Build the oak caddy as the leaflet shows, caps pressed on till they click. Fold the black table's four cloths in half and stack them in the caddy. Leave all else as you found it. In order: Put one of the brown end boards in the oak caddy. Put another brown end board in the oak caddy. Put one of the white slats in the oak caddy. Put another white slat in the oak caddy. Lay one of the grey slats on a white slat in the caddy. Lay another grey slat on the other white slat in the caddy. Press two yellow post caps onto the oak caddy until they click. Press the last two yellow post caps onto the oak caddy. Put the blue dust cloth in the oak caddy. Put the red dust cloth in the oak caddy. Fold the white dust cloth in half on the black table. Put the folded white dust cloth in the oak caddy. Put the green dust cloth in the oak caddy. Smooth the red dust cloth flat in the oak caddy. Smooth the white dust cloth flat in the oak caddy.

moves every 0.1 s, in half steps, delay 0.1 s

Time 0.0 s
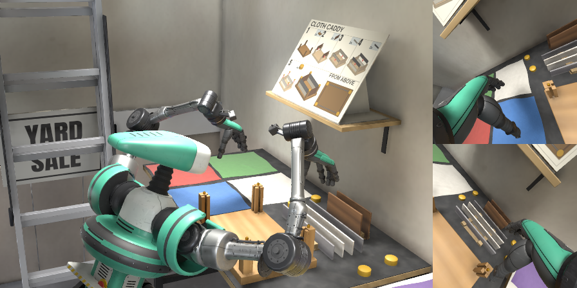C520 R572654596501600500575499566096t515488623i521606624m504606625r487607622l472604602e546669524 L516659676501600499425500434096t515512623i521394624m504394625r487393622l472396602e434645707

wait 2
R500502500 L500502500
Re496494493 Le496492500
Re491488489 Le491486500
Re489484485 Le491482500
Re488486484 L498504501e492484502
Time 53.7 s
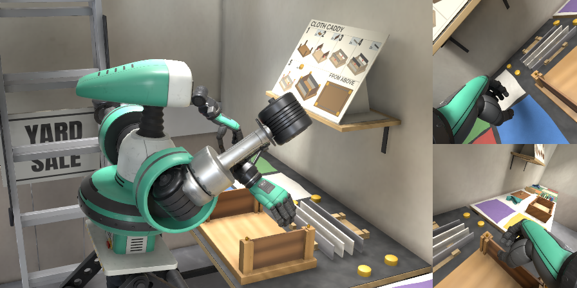C520 R552672582535592520570488430015t515531624i522562626m503562625r487562621l472564609e540583527 L514657680500600500403500477030t515475625i521430626m504430625r487431621l472428609e407623685

R528492530492472507500
R528492530492472507500
R530492529495472507500
R530494529495472507500
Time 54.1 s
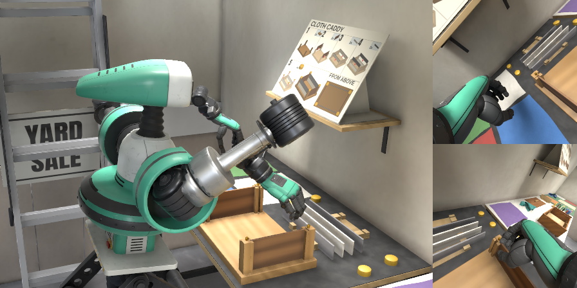C520 R558671589525595521584489447015t515531624i522562626m503562625r487562621l472564609e540583523 L514657680500600500403500477030t515475625i521430626m504430625r487431621l472428609e407623685

R528494530493472508500
R529496532492472507500
R530498534494472506500
R531500535493472504500
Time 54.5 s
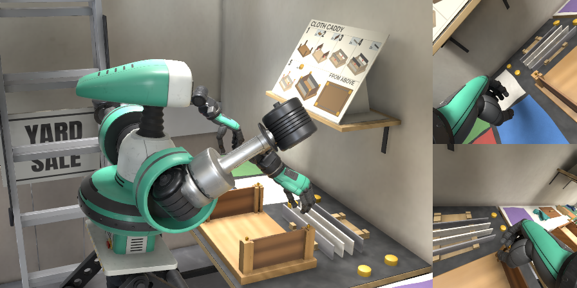C520 R564670596515597520594492467015t515531624i522562626m503562625r487562621l472564609e541585520 L514657680500600500403500477030t515475625i521430626m504430625r487431621l472428609e407623685

R532500537493470504500
R531504540492470502500
R532508541491472500500e505510520
R533510543491472500500e505512525
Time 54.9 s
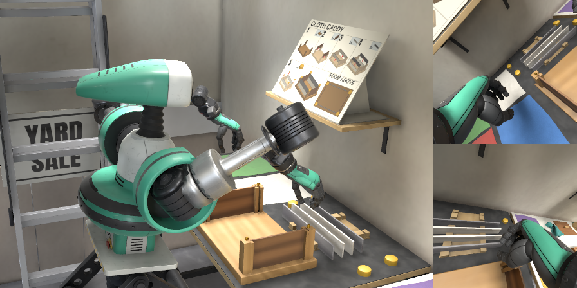C520 R571670604508598517599494489015t515531624i522562626m503562625r487562621l472564609e543587522 L514657680500600500403500477030t515475625i521430626m504430625r487431621l472428609e407623685

R534512545491472500500e507518526
R534512545493472499500e508522527
R534512545492472498500e507522528
R534512545492472498500e507524528
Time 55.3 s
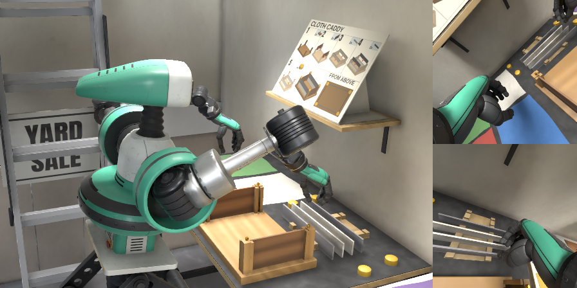C520 R578673614505599511599494511015t515531624i522562626m503562625r487562621l472564609e545591528 L514657680500600500403500477030t515475625i521430626m504430625r487431621l472428609e407623685

R533514546492472498500e509532529
R533520546492470498500e514544522
R533528546493470499500e521564521
R531540542495474498500e521578521
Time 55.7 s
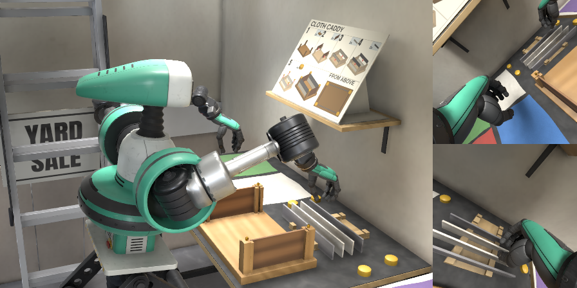C520 R586676624504600505594494533015t515531624i522562626m503562625r487562621l472564609e547598534 L514657680500600500403500477030t515475625i521430626m504430625r487431621l472428609e407623685

R526556534496480500500e516580521
R521558525497486499500
R513552516502492499500
R507542508502494499500
